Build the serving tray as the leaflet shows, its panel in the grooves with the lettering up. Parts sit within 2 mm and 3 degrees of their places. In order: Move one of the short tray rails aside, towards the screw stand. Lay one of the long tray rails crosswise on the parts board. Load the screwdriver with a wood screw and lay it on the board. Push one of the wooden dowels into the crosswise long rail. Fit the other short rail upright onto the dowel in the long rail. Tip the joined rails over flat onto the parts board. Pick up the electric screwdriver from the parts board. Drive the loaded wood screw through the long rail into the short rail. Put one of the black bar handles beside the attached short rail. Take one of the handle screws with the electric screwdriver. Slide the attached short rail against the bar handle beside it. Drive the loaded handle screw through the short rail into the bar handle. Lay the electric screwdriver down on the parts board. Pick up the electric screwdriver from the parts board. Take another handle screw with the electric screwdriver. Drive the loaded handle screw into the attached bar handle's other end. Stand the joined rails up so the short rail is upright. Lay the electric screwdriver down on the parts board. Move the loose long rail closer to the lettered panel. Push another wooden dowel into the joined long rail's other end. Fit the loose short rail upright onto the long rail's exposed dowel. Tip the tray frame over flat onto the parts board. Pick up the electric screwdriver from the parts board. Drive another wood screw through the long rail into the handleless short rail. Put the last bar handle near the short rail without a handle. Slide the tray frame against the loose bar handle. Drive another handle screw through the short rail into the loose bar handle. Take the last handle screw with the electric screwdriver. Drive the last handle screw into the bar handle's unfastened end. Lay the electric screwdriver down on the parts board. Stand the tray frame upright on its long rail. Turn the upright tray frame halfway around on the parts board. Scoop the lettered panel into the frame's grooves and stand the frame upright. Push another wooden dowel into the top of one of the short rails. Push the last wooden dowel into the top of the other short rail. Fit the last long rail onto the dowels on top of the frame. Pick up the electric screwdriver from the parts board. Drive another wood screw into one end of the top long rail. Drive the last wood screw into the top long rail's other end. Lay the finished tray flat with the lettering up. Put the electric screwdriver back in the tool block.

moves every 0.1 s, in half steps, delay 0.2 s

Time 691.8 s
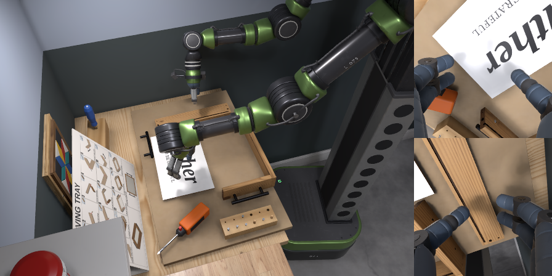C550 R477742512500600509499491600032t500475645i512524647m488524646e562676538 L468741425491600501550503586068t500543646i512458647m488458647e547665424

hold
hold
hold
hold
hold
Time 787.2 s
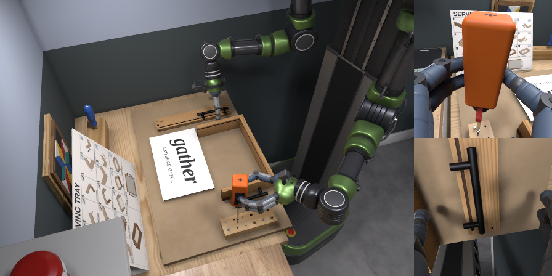C550 R495751511496599513472486595126t500425645i512574647m488574647e578686532 L515707379401515500500505600035t500528645i512475645m488475645e617687433

L471486555469528522500
L471488555469530522500
L472490552469530522500
L473492550469530522500
L474494545468530522500
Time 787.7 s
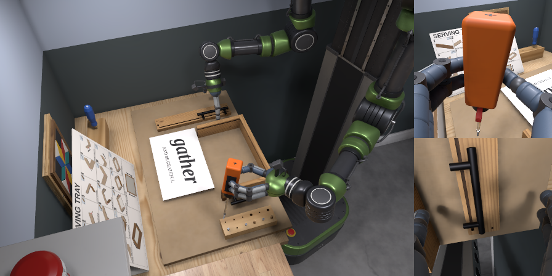C550 R495751512496599513472486595126t500425645i512574647m488574647e578686532 L509705389401503516516525595035t500528645i512475645m488475645e614687430

L474496539468530522500
L474498535468532522500
L477500531469532522500
L478502529469532520500
L479504524469530520500
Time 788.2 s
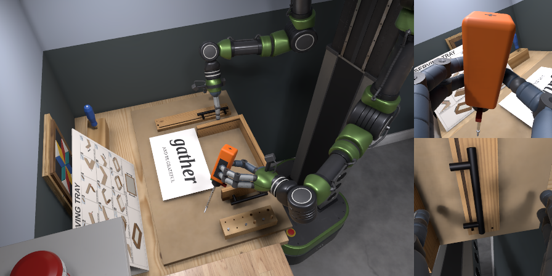C550 R495751512496599513472486595126t500425645i512574647m488574647e578686532 L502704399408493540531552580035t500528645i512475645m488475645e608686424

L480506522467530520500
L481508519468530522500
L483508519468532522500
L485508518469532520500
L488510515469532520500
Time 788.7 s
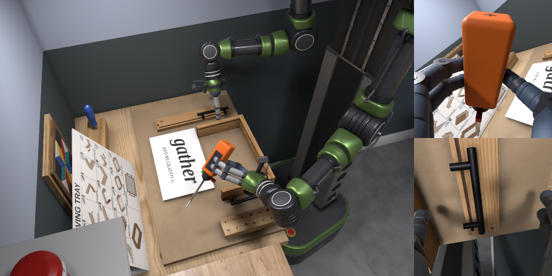C550 R495751512496599513472486595126t500425645i512574647m488574647e578686532 L498706404421491560536573558035t500528645i512475645m488475645e599683418

L490510512469532520500
L491512510469532520500
L491512510469532520500
L491512512469532520500
L494512513469532520500
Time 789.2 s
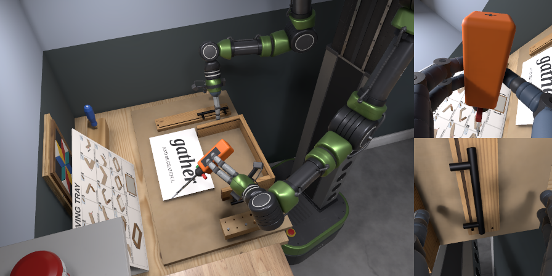C550 R495752511496599513472486595126t500425645i512574647m488574647e578686532 L496708406436496577536587535035t500528645i512475645m488476645e590679412

L497512510469532520500
L500514511469532520500
L500516511468534518500
L501516510468534518500
L502514512468534518500
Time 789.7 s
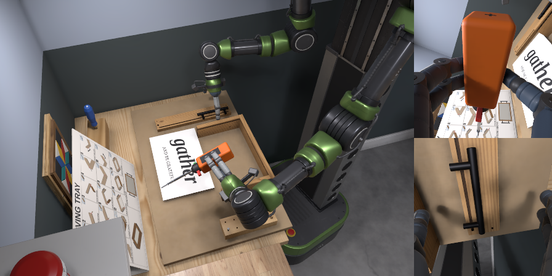C550 R495752512496599513472486595126t500425645i512574647m488574647e578686532 L495712409455507589528596507035t500528645i512475645m488476645e583676409

L505514513471534519500
L507514513471534519500
L508512512476528515500
hold
L506500504493508505500
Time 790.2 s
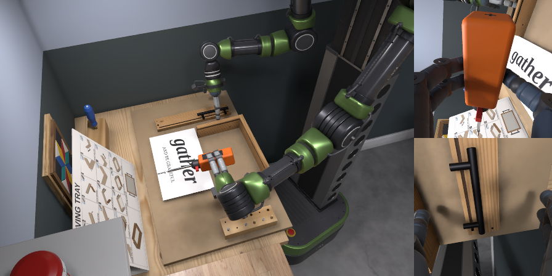C550 R495752512496599513472486595126t500425645i512574647m488574647e578686532 L497716411478524595512597479035t500528645i512475645m488476645e578674409

hold
L503498501
hold
hold
L504502505491510505500
L508508510481522511500
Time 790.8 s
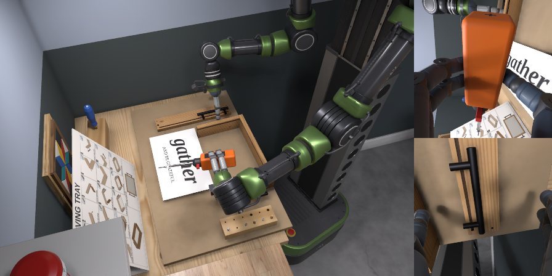C550 R495752512496599513472486595126t500425645i512574647m488574647e578686532 L497717411481526595510596475035t500528645i512475645m488476645e578673410

L512514515474532516500
L515514518472536516500
L517516519472536516500
L520514520472536516500
L523516522474538516500
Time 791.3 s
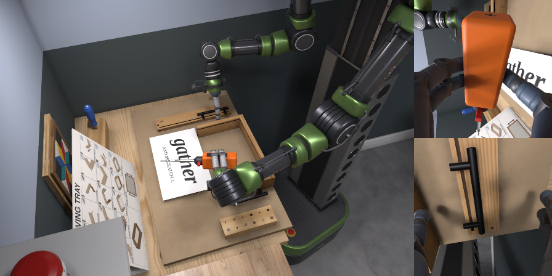C550 R495752512496599513472486595126t500425645i512574647m488574647e578686532 L499720414495538592496592462035t500528645i512475645m488476645e577674413

L523514522474538516500
L525514523474538518500
L525514523474538518500
L526516525474538518500
L528514526474538516500
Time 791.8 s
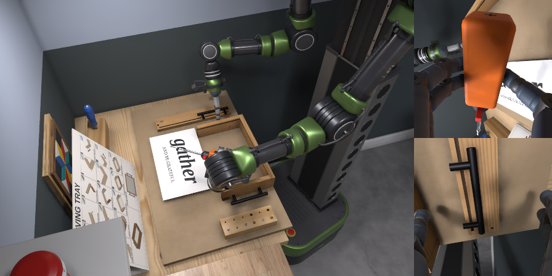C550 R495752512496599513472486595126t500425645i512574647m488574647e578686532 L503724418513556582474582449035t500528645i512475645m488475645e580677419

L532514529476540515500
L533514528476540517500
L534514530478540516500
L534514530478540516500
L534514530478540516500
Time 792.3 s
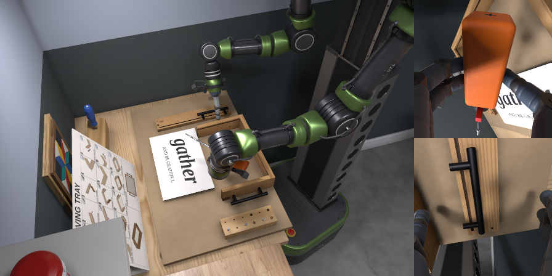C550 R495752512496599513472486595126t500425645i512574647m488574647e578686532 L510728423527573563448566446035t500528645i512475645m488475645e586681425

L535514532478540516500
L537514533479540518500
R501496497t500504500i500496500m500496500 L540514535481540517500
R500486487t500512500i500488500m500488500 L540514535481540517500
R496472472498498501500t500512500i500488500 L542514534481540517500
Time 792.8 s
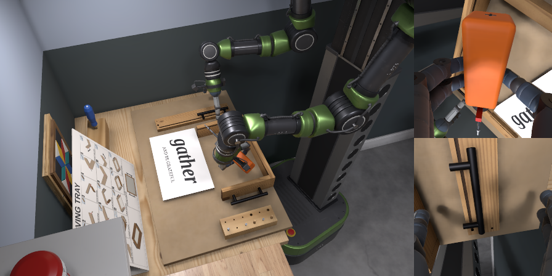C550 R495752512496599513472486595126t500425645i512574647m488574647e578686532 L516731429533584544428552454035t500528645i512475645m488475645e596684432

R492454454496498501500t500511500i500489500m500489500 L539514533483540517500
R494446436494500500500t500511500i500489500m500490500 L536512530485536516500
R510454422493500498500t500511500i500489500m500489500 L530510525488530513500
R531472415492500496500t500511500i500489500m500489500 L523506517491522510500
R550492420495498498500t500511500i500489500m500489500 L514502510
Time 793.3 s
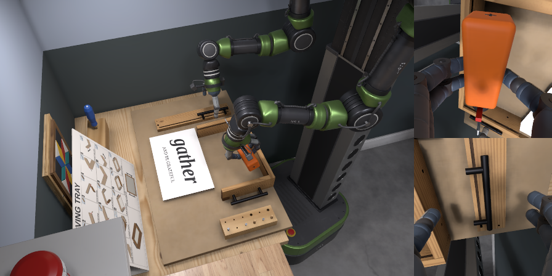C550 R494744504496599511472488595097t500442646i512556647m488557647e575686534 L524735435532592523412538470035t500528645i512475645m488475645e608687436

R561506434t500511500i500489500m500489500 L508500506497506503500
R559512451497498499500t500511500i500489500m500489500
R548512468t500511500i500488500m500489500
R529508481t500512500i500488500m500488500
R516504492t500512500i500488500m500488500
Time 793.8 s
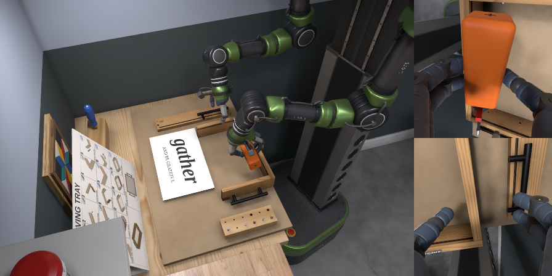C550 R505744489497600509470491595061t500460646i512538647m488539647e578685539 L526736437530594517409533476035t500528645i512475645m488475645e611687436

R506500498498500501500t500504499i500497499m500497499
Rt500517495i500486497m500487497
Rt500503499i500498499m500498499
Rt500515495i500488497m500487497
Rt500497502i500501501m500500501
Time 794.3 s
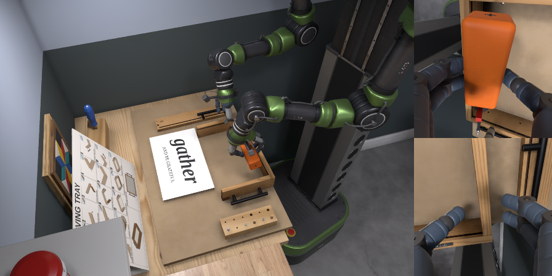C550 R506744488497600508470491595033t500475644i512525646m488526646e579685540 L526736437530594517409534476035t500528645i512475645m488475645e611687436

R503508501t500506499i500495499m500495499
R501526502t500496503i500502502m500502502
R501544504t500512497i500491498m500491498
R499554504t500497502i500501502m500501502
R502554506t500507498i500494499m500494499
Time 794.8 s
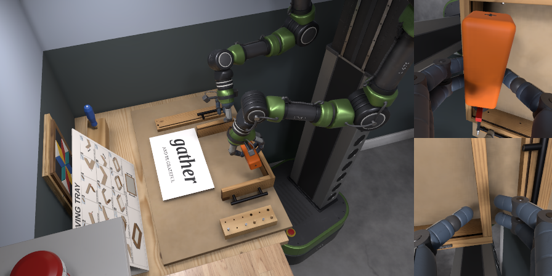C550 R506747488497600508470491595025t500479644i512521646m488522646e579685540 L526736437530594517409534476035t500528645i512475645m488475645e611687436

R501546504t500493503i500504502m500504502
R501534504
Rt500494502m500504501
hold
hold
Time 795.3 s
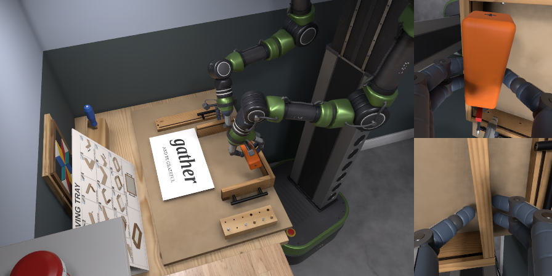C550 R506757488497600508470491595025t500479646i512520647m488521647e578685539 L526736437530594517409534476035t500528645i512475645m488475645e611687436

Rt500499500
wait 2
Rt500506500i500494500m500495500
hold
Ri500494500m500495500
Rt500506500i500494500m500495500
